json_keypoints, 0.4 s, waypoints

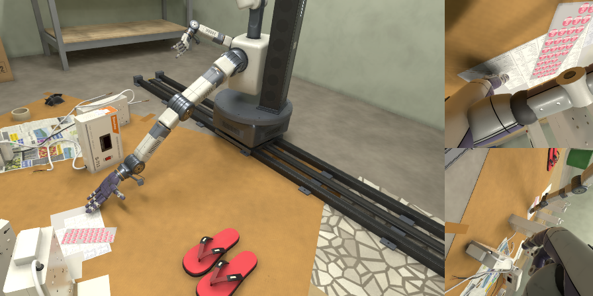R 641 -133 389, 63 55 -55, -75 63 -23, 72, tips 15 -12 123, 15 105 124, 6 44 74, -10 40 66, -22 39 59. L 313 945 114, 29 92 26, -20 -21 96, 96, tips 123 -4 33, 24 -136 105, 5 -151 104, -18 -145 97, -39 -123 85. Base. Camera -522 1522 962, 35 -76 -55, -89 -46 7
{"right": {"points": [565.6, -199.1, 454.5, 675.4, -161.5, 399.5, 607.1, -104.0, 378.8], "thumb": [15.3, -12.2, 123.0], "index": [15.3, 105.1, 123.6], "middle": [6.1, 43.8, 74.1], "ring": [-9.6, 40.0, 65.9], "little": [-21.5, 39.2, 59.4]}, "left": {"points": [277.3, 835.0, 82.8, 301.2, 933.6, 169.3, 324.0, 957.4, 58.1], "thumb": [122.7, -3.9, 33.2], "index": [24.2, -136.2, 105.3], "middle": [4.9, -151.5, 104.2], "ring": [-18.0, -144.9, 97.4], "little": [-39.2, -123.4, 84.7]}, "base": [0.0, 0.0, 0.000]}

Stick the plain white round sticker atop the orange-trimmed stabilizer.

{"right": {"points": [565.5, -199.0, 454.4, 675.3, -161.5, 399.3, 607.1, -104.0, 378.6], "thumb": [15.1, -12.5, 122.9], "middle": [6.1, 43.8, 74.2], "ring": [-9.7, 40.2, 65.6], "little": [-21.4, 39.2, 59.4]}, "left": {"points": [277.4, 834.9, 82.4, 301.2, 933.5, 168.9, 324.1, 957.2, 57.7], "thumb": [123.1, -3.9, 32.8], "index": [24.2, -137.3, 104.2], "middle": [2.4, -158.3, 95.6], "ring": [-17.9, -144.9, 97.4]}}
